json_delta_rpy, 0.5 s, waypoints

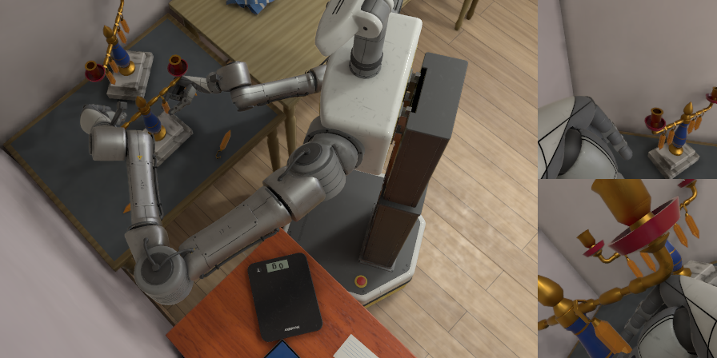R 625 1 162, 40 85 -35, 90 -44 -2, 4, tips 16 36 134, 18 65 135, 7 48 68, -11 47 60. L 666 154 384, -4 -60 -80, -100 8 0, 17, tips 15 -27 135, 16 -74 136, 7 -47 80, -11 -43 71. Base. Camera -29 705 1702, 17 -34 -92, -95 -31 -7

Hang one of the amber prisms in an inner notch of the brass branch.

{"right": {"position": {"x": 16.1, "y": -8.6, "z": -10.0}, "rotation": {"roll": 0.0, "pitch": 1.0, "yaw": -0.4}, "grip": 0.00, "thumb": {"thumb_x": 0.9, "thumb_y": 14.1, "thumb_z": -4.6}, "index": {"index_x": 1.9, "index_y": -14.9, "index_z": -5.2}, "middle": {"middle_x": -0.1, "middle_y": -0.5, "middle_z": 0.4}, "ring": {"ring_x": 0.0, "ring_y": -0.7, "ring_z": 0.1}}, "left": {"position": {"x": 0.4, "y": -0.1, "z": -0.2}, "thumb": {"thumb_x": 0.0, "thumb_y": -0.4, "thumb_z": -0.1}, "index": {"index_x": -0.2, "index_y": 0.3, "index_z": -0.1}, "middle": {"middle_x": -0.3, "middle_y": -0.4, "middle_z": -0.7}, "ring": {"ring_x": 0.0, "ring_y": 0.0, "ring_z": 0.1}}}
